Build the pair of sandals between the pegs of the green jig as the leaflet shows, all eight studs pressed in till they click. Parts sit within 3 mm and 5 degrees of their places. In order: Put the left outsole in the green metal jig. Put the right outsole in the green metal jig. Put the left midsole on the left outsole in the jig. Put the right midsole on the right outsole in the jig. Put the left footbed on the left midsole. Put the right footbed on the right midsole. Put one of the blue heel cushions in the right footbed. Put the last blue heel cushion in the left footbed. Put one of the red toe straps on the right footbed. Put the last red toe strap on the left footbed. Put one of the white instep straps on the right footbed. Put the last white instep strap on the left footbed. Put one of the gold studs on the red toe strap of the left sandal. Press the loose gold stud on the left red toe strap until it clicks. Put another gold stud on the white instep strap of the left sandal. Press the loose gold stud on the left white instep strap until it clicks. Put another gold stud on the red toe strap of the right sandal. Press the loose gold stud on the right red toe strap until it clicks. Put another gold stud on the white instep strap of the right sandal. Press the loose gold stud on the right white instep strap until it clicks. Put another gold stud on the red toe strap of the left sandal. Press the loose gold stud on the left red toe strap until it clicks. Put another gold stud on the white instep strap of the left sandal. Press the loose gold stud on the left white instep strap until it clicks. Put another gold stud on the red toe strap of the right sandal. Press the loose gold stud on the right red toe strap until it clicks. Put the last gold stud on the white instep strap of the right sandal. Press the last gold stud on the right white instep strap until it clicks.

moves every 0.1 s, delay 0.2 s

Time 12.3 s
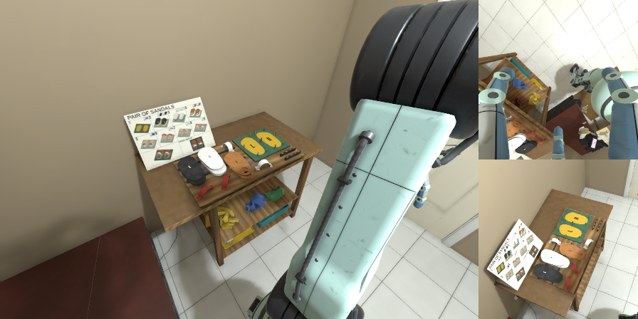C541 R610603347501600501440501420142t500418647i571541647m429541647e544513297

hold
B500499500
B502496500
B503492500
B505487500
B506483500
B507480500
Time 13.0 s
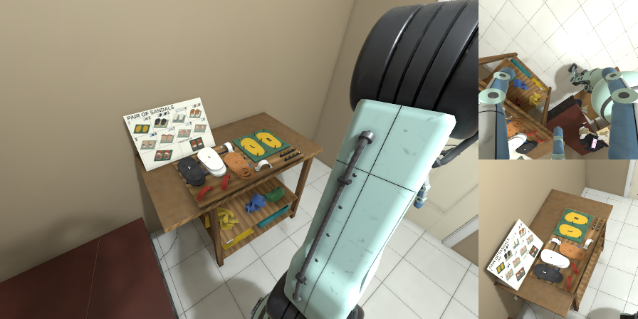C541 R610603347501600501440501420142t500418647i571541647m429541647e544513297

B508476500
B510473500
B511470500
B512468500
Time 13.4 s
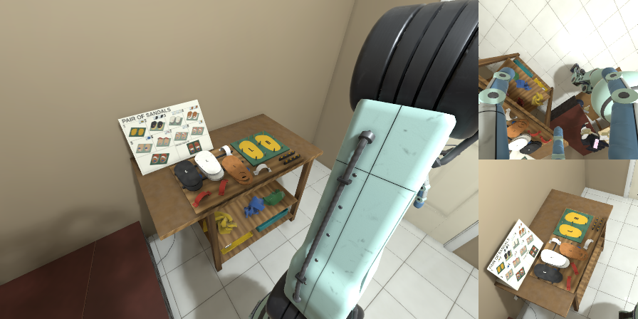C541 R610603347501600501440501420142t500418647i571541647m429541647e544513297

B513466499
B513464499
B513463500
B514463500
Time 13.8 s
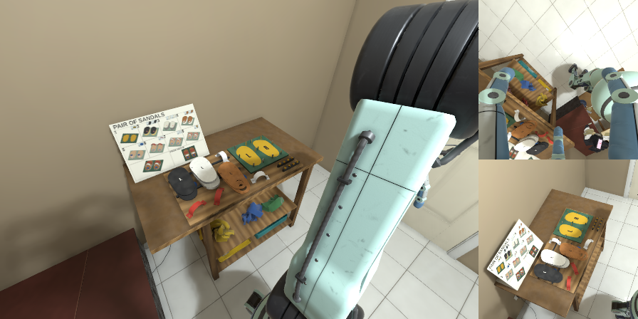C541 R610603347501600501440501420142t500418647i571541647m429541647e545513299

B514463500
B514463500
B513463500
B512465500
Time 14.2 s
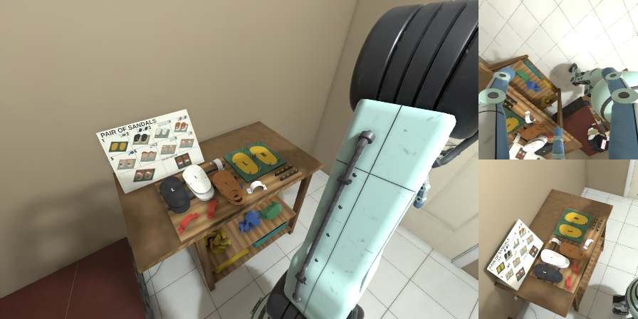C541 R610603347501600501440501420142t500418647i571541647m429541647e545513299

B512466500
B512468500
B511470500
B510474500
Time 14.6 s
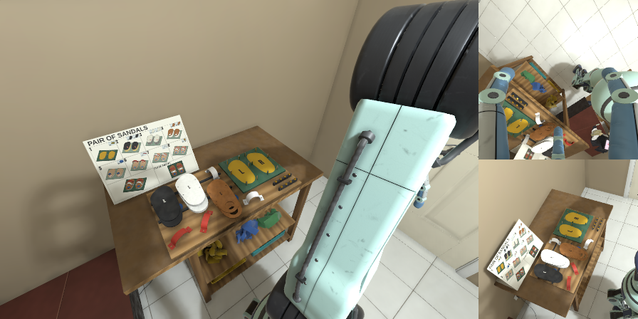C541 R610603347501600501440501420142t500418647i571541647m429541647e544513299

B508478499
B507480499
B506484500
B505488500
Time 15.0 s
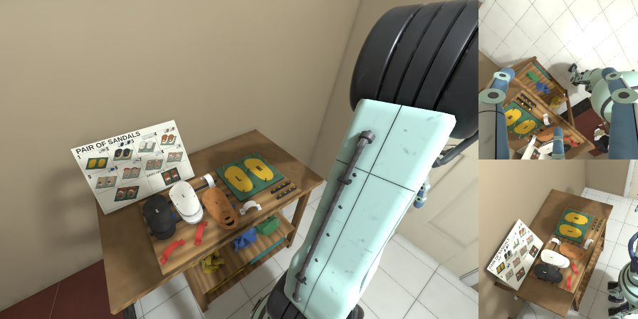C541 R610603347501600500440501420142t500418647i571541647m429541647e544513297

B503493500
B501497500
hold
hold
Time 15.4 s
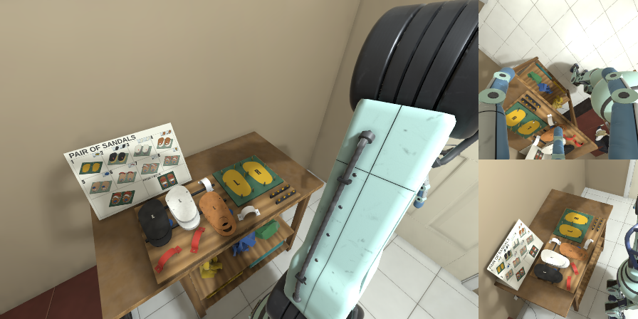C541 R610603347501600500440501420142t500418647i571541647m429541647e544513296

hold
Rt500502500i497498500m503498500
Rt500503499i498499499m506497501
Rt500504499i497499499m520489505
Rt500505500i496498500m520489505
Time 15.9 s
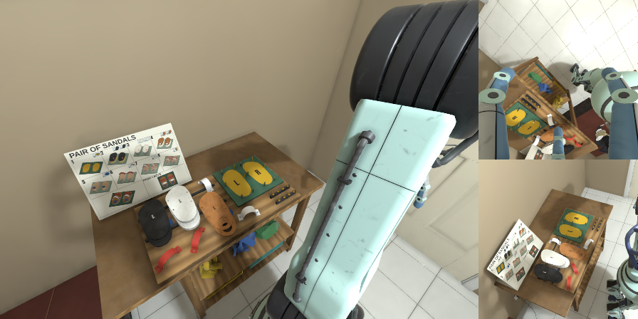C541 R610603347501600501440501420142t500419647i570540647m430540647e544513297

Rt500506500m520489503
Rm520488501
Rt500502500m520488499
Rm519489498
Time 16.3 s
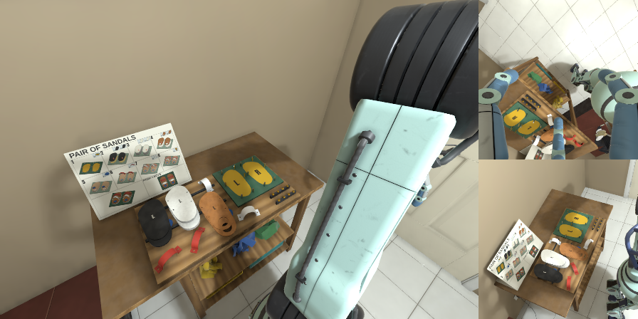C541 R610603347501600501440501420119t500426646i565538647m453527652e544513297

Rm519489496
Rm515491496
hold
hold
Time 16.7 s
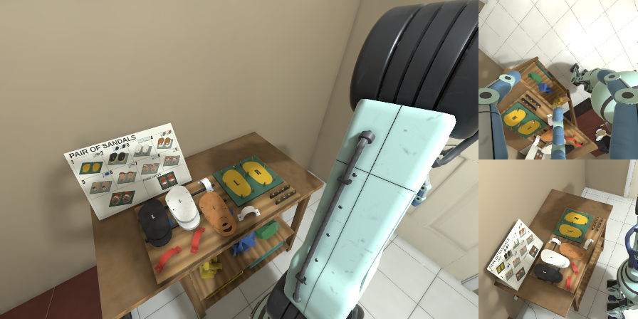C541 R610603347501600501440501420100t500427646i565537647m477513649e544513297

R488502504500491500500t500499500
R476505507501481500500
R465506510501473501500t500498500
R457507513501467501500
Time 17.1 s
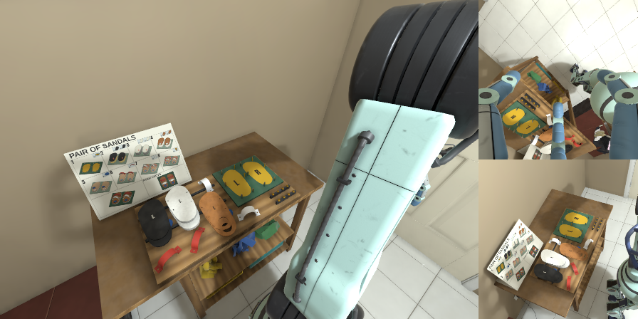C541 R608604348501600501445501417095t500427646i565537647m483509647e542513296

R455508514502465500500
R455508514502465501500
R455508514502465501500
R456508513502465501500
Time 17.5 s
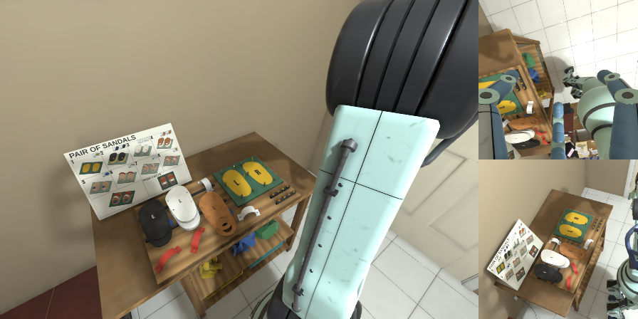C541 R591607353500600502488502401097t500425646i565537647m483509647e535512293

R456508513502465501500
R455508514503465500500
R456508514503466500500
R455509513503464500500
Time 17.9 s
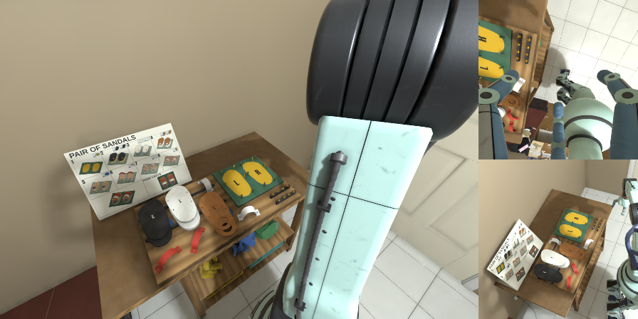C541 R570611359498600504541504409097t500425646i565537647m483509647e529511291

R455509513503465500500
R454509514503465500500
R454509513503465500500
R454509513503464500500
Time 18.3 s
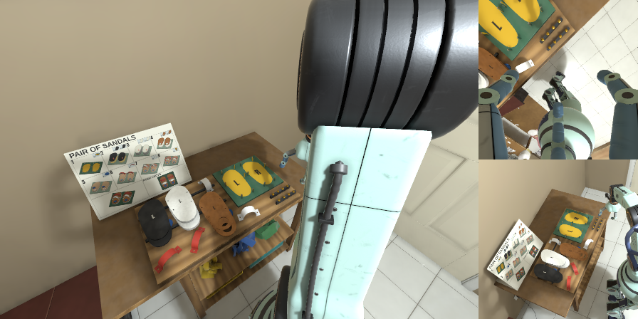C541 R548615366497600507585506448097t500425646i565537647m483509647e525511290

R456509512503465499500
R455509512503465499500
R455509512504466499500
R454510511504465499500
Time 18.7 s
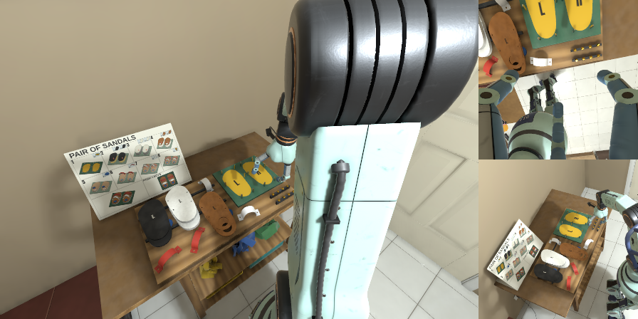C541 R528619372496600508600504500097t500425646i565537647m484509647e522512293

R454510511504465499500
R454511511504465499500
R453512510504465498500
R453511510504466498500
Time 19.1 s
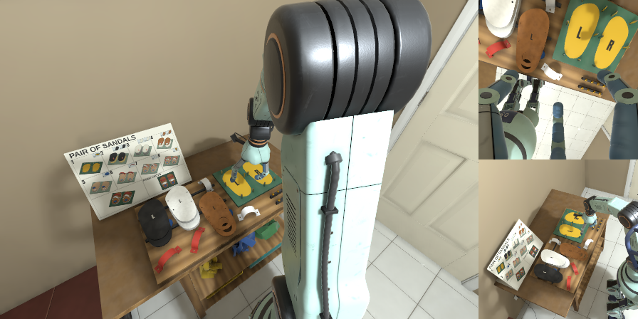C541 R510623376494599511589500545097t500425646i565537647m484509647e520513296

R452512509504465498500
R453512508504465498500
R452513507505465497500
R451513505505465497500
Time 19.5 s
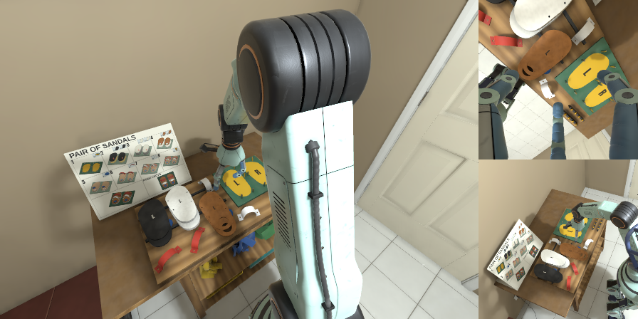C541 R489628380493599513554493584097t500425646i565537647m484509647e514516303

R450514504505465497500
R452515503505466497500
R450516502505465497500
R450516501505465497500
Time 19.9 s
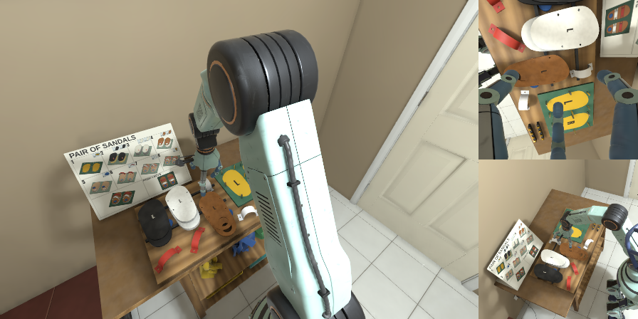C541 R468633382491598515503485599097t500425646i565537647m484509647e506521310

R451515501506466496500
R451515501506466496500
R451515501506466496500
R450516501506466496500
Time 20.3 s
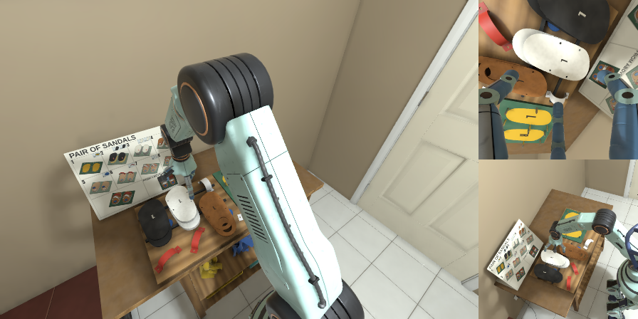C541 R445640383489598518451479585097t500425646i565537647m483509647e494529315

R450516501506466495500
R450516501506466495500
R451517501506467495500
R456518502506470495500
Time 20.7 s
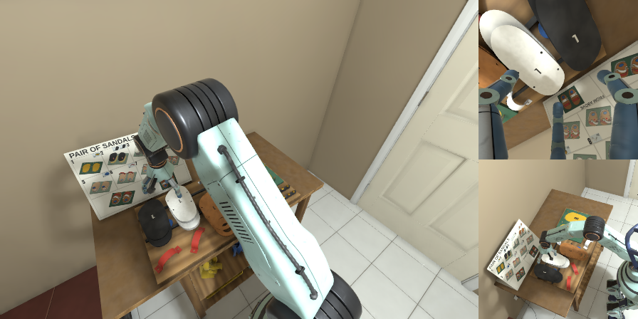C541 R423647383487597520414479547097t500425646i565537647m483509647e483539319

R463522502505476496500
R472524503504484498500
R481523503502489499500
R487519502501493500500
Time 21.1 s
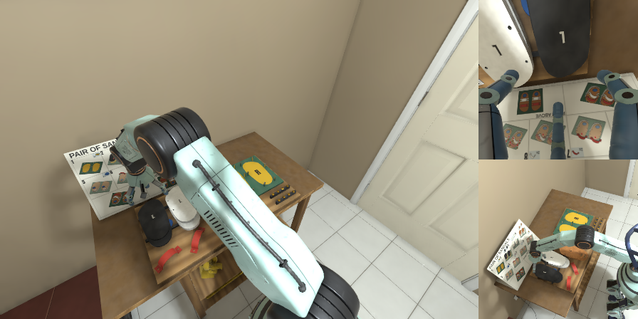C541 R404656384486597522401485503097t500425646i565537647m483509647e471552322

R494511501501497500500
hold
R500500500
hold
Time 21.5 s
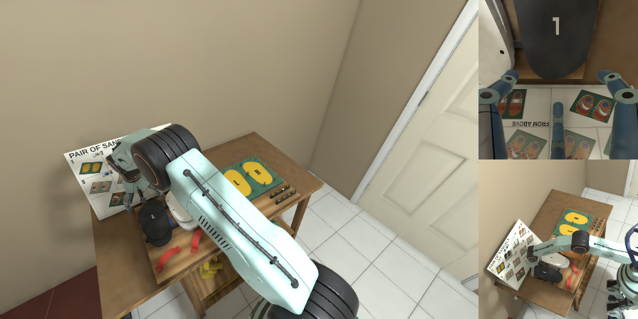C541 R398664384485596522401487491097t500425646i565537647m483509647e466561323

hold
hold
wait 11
R499502502t500499500
R497504503
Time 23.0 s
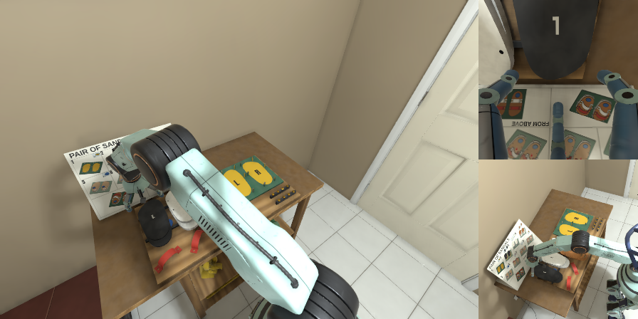C541 R397664385485596522401487492097t500425646i565537647m483509647e466560323

R498507502
R499509500
R500512500
R500512500
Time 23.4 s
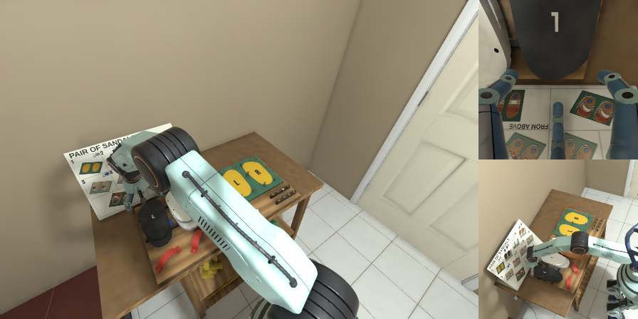C541 R397667385485596522401487492097t500424646i565537647m483509647e465563324

R500512500
R500511500
R500509500
R500506500
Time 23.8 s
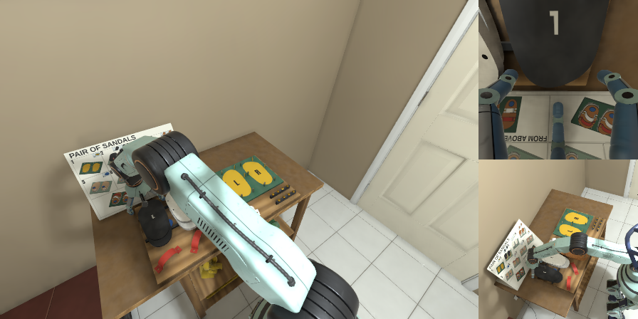C541 R397672385485596522401487491097t500424646i565537647m483509647e464566325

hold
R499500499
R493500495
R488500491
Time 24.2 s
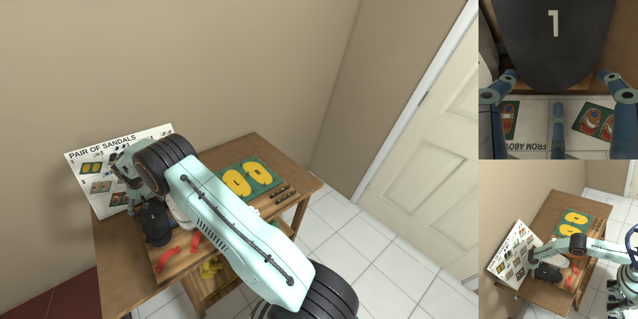C541 R397673385485596522401487492097t500424646i565537647m483509647e464567325

R490500494t500499500
R496500497500499500500t500497500
R503500496499497500500t500496500
R507500493499494499500t500496500
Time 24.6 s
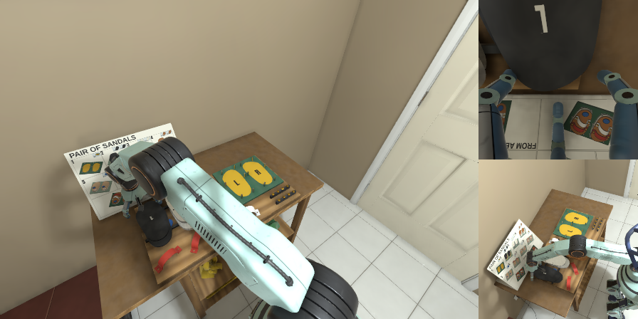C541 R393673383485596522401487491098t500422646i565537647m483509647e462568324

R508500491499493499500t500501500
R508500491499493499500t500504500
R509500491499494499500
R507500492499494499500t500503500
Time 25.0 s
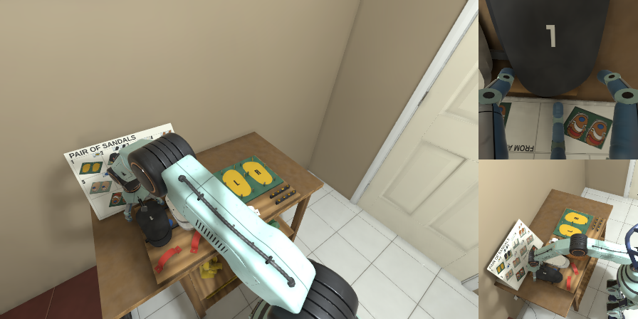C541 R396673379484597520402488482099t500421646i565537647m483509647e464564323

R504500495499496500500
hold
hold
R500500500
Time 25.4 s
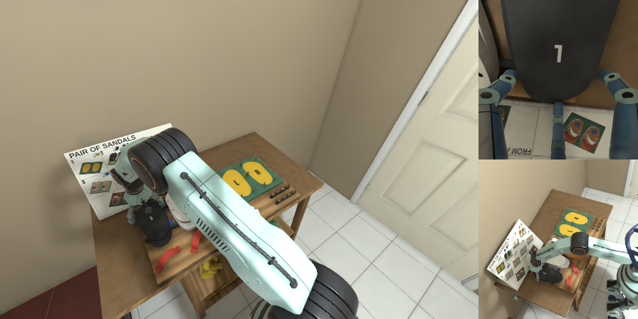C541 R398673377484597518404488476097t500424646i565537647m483509647e465562323

hold
R503500499500501500500
R505500499500503500500
hold
Rt500496500
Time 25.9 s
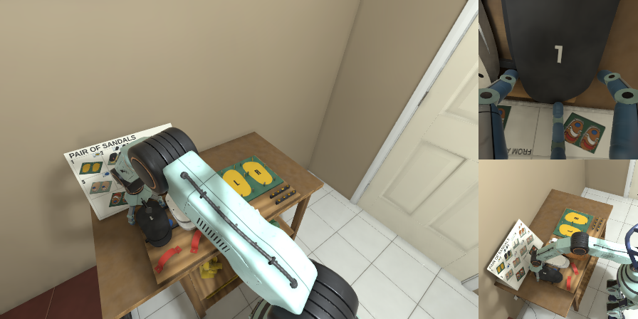C541 R399674377484597518403488477097t500424646i565537647m483509647e465562323

hold
Rt500494499
Rt500496498i495497500
Rt500508500i493496501
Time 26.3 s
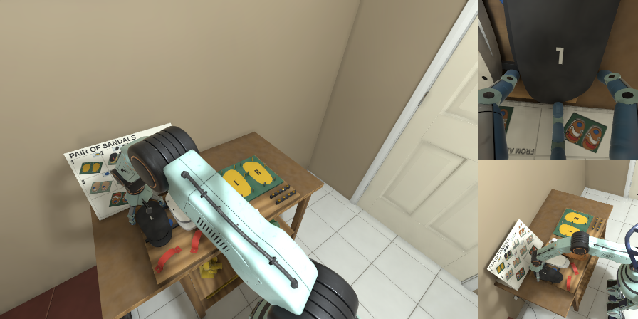C541 R399673377484597518403488478096t500425647i565537647m483509647e465561323

Rt500508500i493496501
Rt500507500i493496501
Ri494496500
Ri493495500
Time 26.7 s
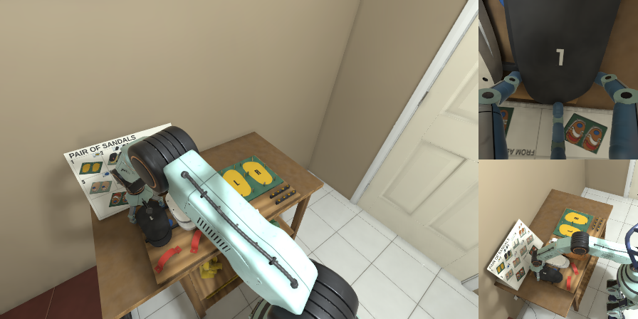C541 R399674377484597518403488478087t500431647i558534647m483509647e465561323

R500500500t500503499i493494500
Rt500505499i492493500m500501499
Rt500506500i491491501
Rt500506500i490490501m500502499
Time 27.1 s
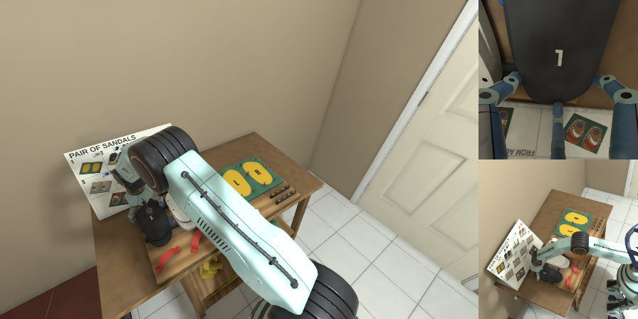C541 R399674377484597518403488479085t500431645i555533647m483509647e465561323

Rm501502499
hold
hold
R500491500m499498502
R500481500
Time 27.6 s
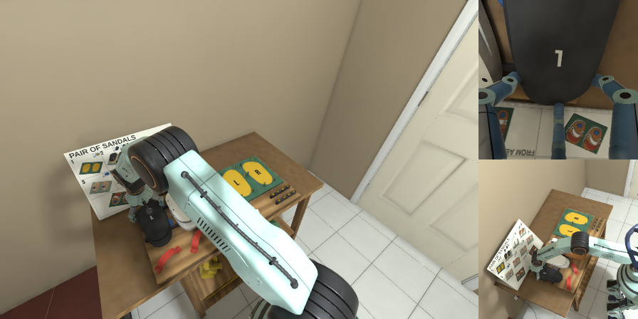C541 R399674377484597518403488479085t500430645i553532647m484511645e465561323

R503472501m499497502
R506469504
R513475508i493491500
R517486510m500500499
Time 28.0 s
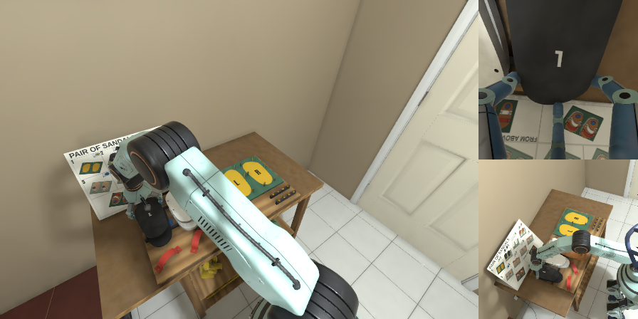C541 R400664377484597518403488479085t500430644i553532647m483509647e469554321

R511493507
R504498502
hold
R500500500500501499500
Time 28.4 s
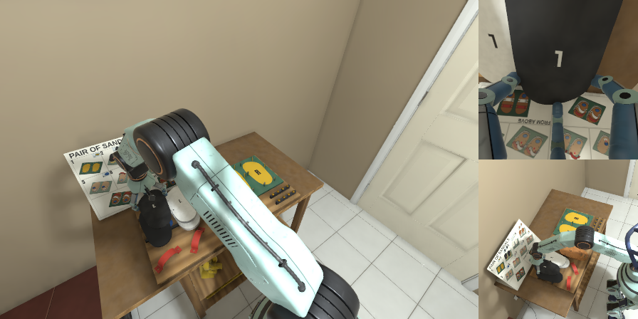C541 R405659380484597518403488479085t500430644i553532647m483509647e472551321

hold
hold
R512500508
R525499516499500500500
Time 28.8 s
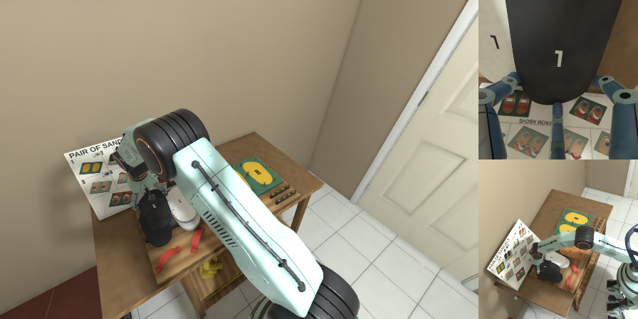C541 R405659380485597518403489479085t500430644i553532647m483509647e471551321

R536499523499501500500
R542500526
R545500528500501500500
R546499528500502500500
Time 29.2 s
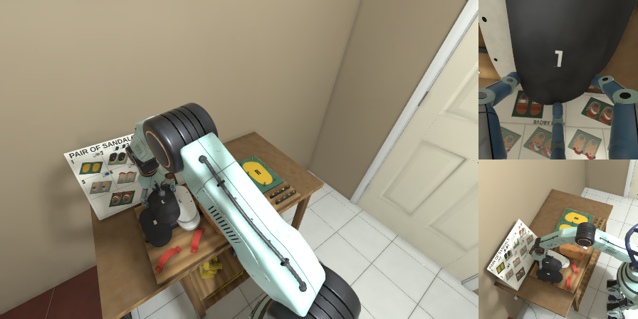C541 R415659386485597518403488480085t500430644i553532647m483509647e476549324

R545500528
R545500528500501499500
R545500528500501499500
R546499529500502499500
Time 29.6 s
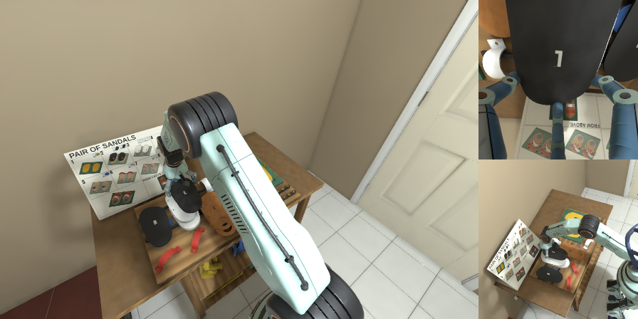C541 R435659399485597518402488482085t500430644i553532647m483509647e485546330

R545500528
R546500529500501500500
R545500529500502500500
R544501528
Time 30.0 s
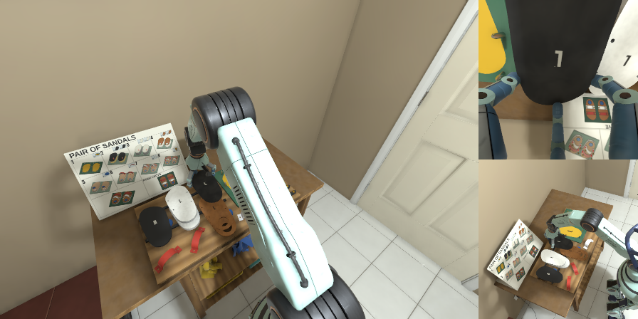C541 R458659413486597519402489484085t500430644i553532647m483509647e497547338

R543504527
R542509526500501500500
R531513519
R519515512500501499500
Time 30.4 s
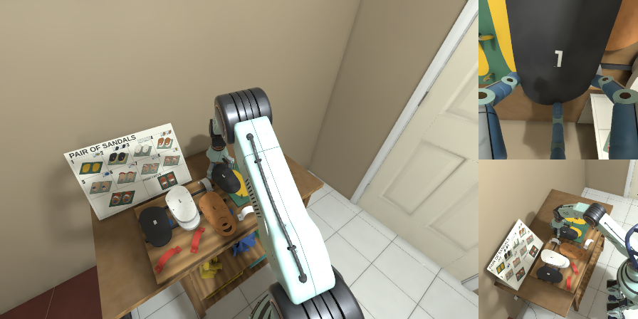C541 R475660424486597519402488485085t500430644i553532647m483509647e504550343

R508509505
hold
R500500500
hold
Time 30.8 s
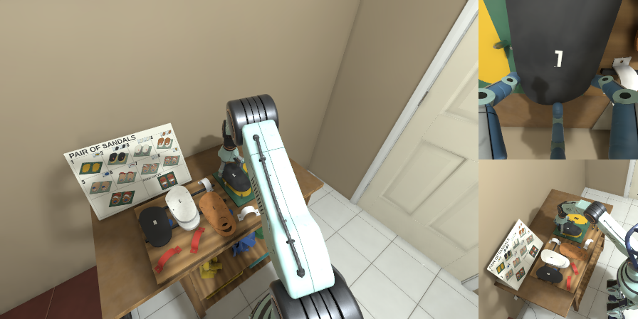C541 R485665430486597519402489487085t500430644i553532647m483509647e508555348

hold
R501501498503498503500
R502503497505496505500
R502507498504497503500
R501512499502498501500
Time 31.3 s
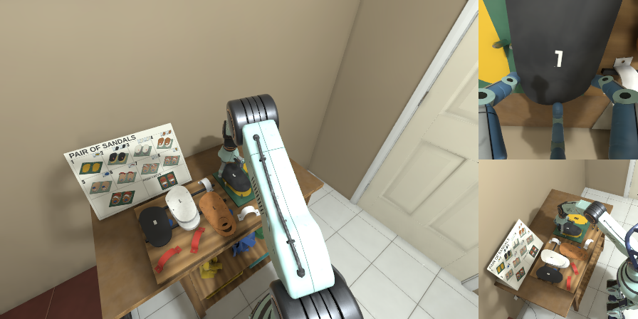C541 R485666430484597520402487485085t500430644i553532647m483509647e508554348

R500514499500499501500
R500513500
R500509500m501502500
hold
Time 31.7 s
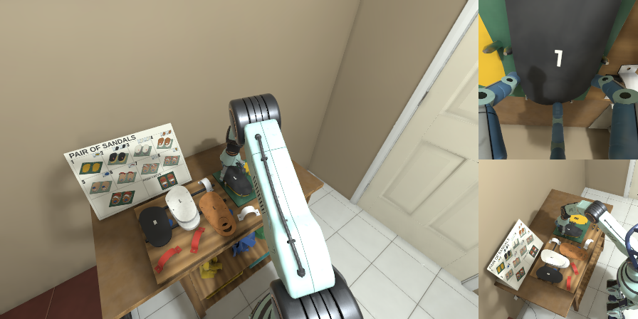C541 R486671430480595523403484481085t500430644i553532647m483509646e509556349

Rm502503501
Rm502503501
Rt500493500i506504500m501502501
Rt500495500i508505499
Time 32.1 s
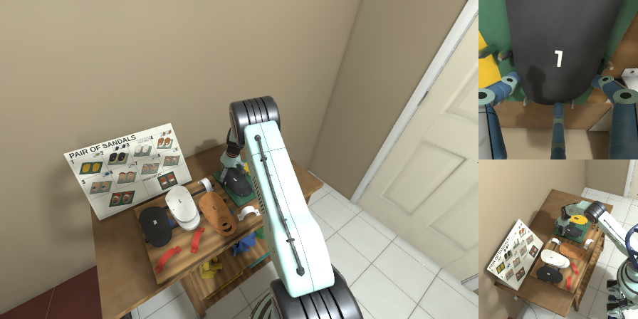C541 R486672430480595523403484481085t500430644i552532647m484510647e509556350

Ri510505499m499498500
Rt500495500i511506498m498497499
R499502499i512506497
Rt500494500i513505497m499499500
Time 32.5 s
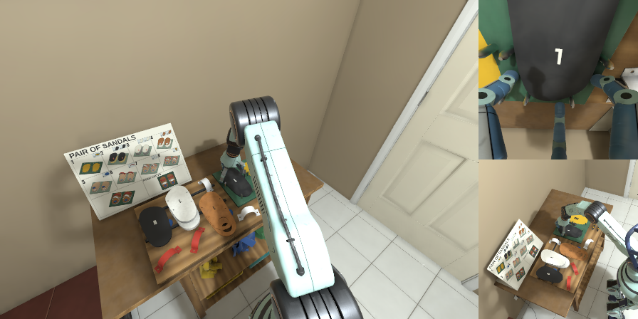C541 R486672430480595523403484481090t500425645i555534647m485511647e509556350

Rt500493498i511503497
Rt500491497i504500500m500501500
Rt500489496i495497502
Rt500490496i492497503
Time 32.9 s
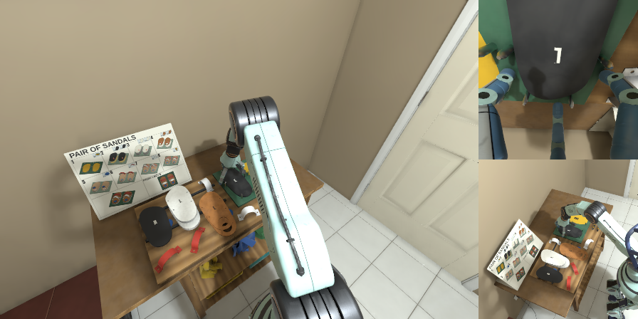C541 R485672430481595523403485481102t500419645i567539644m483509647e509556350

Rt500492496i486495503
Rt500496499i485495503
Rt500503502i485495503
R500498501501500500500t500507503i481491503
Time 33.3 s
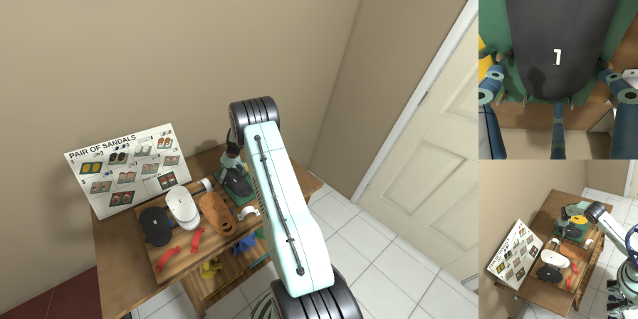C541 R485672429480595523403484481109t500407640i564538646m483510647e509556350

R500486502t500507503i481489503
R498473500i483486502
R487473487t500505502i499495500
R474479475499501499500t500506503i511503499
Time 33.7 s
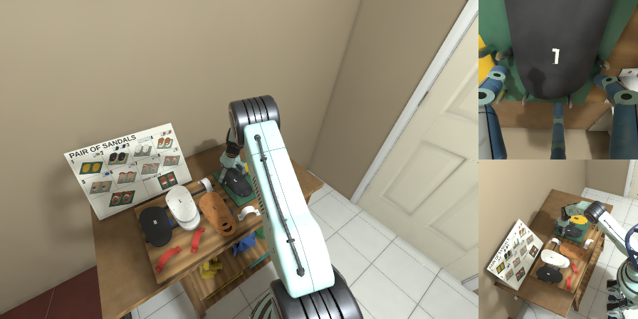C541 R485668429480595524403485481093t500412642i547531649m483510647e509552347

R466488467498502499500t500506503i514507498
R461496463498502499500
R460500461t500502501i506503499
R460500462499501499500
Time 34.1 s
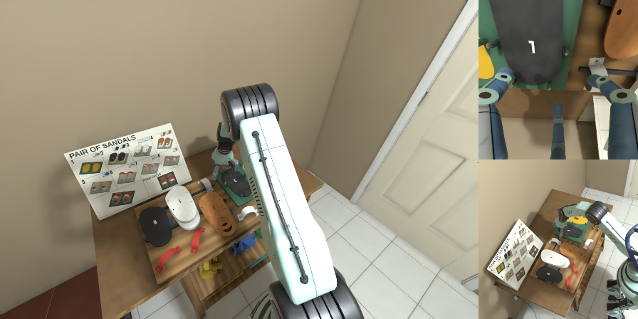C541 R476660420481595523403485483093t500418645i554531648m483510647e505545341

R460500462498502499500
R461500463498502499500t500501500
R460500462498501499500
R460501461498501499500
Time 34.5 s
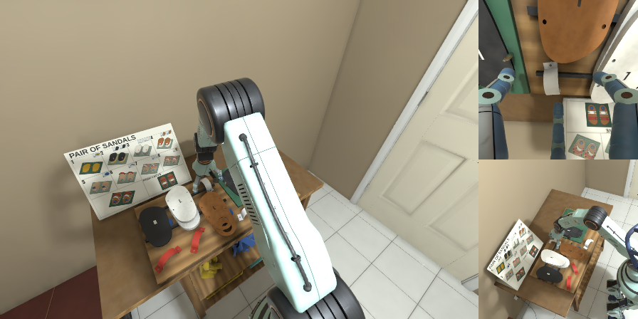C541 R458661403483596522402486486096t500420646i559534647m483510647e496541332

R460500462499501499500
R461499462499502499500
R461500462498502499500
R460501463498501499500
